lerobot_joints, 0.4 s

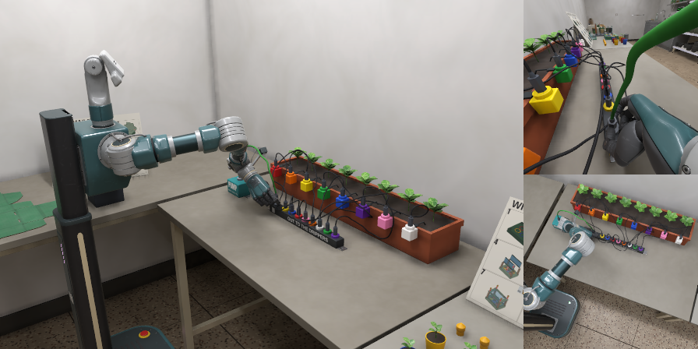R joints 100 23 -131 89 -112 95 17, 603 -225 36, 55 -27 -79, -42 -91 2, 1, tips 18 37 104, 21 61 107, 6 44 67, -10 42 59, -22 41 53. Torso joints 625. Base. Camera -430 -1710 836, 51 78 -35, 83 -56 -4
{"j1.pos": 99.5, "j2.pos": 22.8, "j3.pos": -130.6, "j4.pos": 89.0, "j5.pos": -112.0, "j6.pos": 95.2, "j7.pos": 16.8, "grip.pos": 1, "thumb_x.pos": 17.5, "thumb_y.pos": 37.0, "thumb_z.pos": 104.3, "index_x.pos": 20.5, "index_y.pos": 61.0, "index_z.pos": 107.3, "middle_x.pos": 6.2, "middle_y.pos": 44.1, "middle_z.pos": 66.7, "ring_x.pos": -10.4, "ring_y.pos": 42.0, "ring_z.pos": 58.9, "little_x.pos": -21.7, "little_y.pos": 40.8, "little_z.pos": 53.2, "t1.pos": 625.5, "forward.pos": 0.0, "left.pos": 0.0, "turn_left.pos": 0.0}

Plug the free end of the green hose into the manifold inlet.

{"j1.pos": 100.1, "j2.pos": 23.0, "j3.pos": -130.9, "j4.pos": 91.0, "j5.pos": -113.1, "j6.pos": 95.8, "j7.pos": 19.2, "grip.pos": 13, "thumb_x.pos": 17.8, "thumb_y.pos": 28.5, "thumb_z.pos": 107.1, "index_x.pos": 16.4, "index_y.pos": 66.5, "index_z.pos": 108.1, "middle_x.pos": 6.1, "middle_y.pos": 43.8, "middle_z.pos": 74.7, "ring_x.pos": -10.0, "ring_y.pos": 40.9, "ring_z.pos": 63.9, "little_x.pos": -21.3, "little_y.pos": 39.3, "little_z.pos": 59.6, "t1.pos": 625.6, "forward.pos": 0.1, "left.pos": 0.2, "turn_left.pos": 0.1}
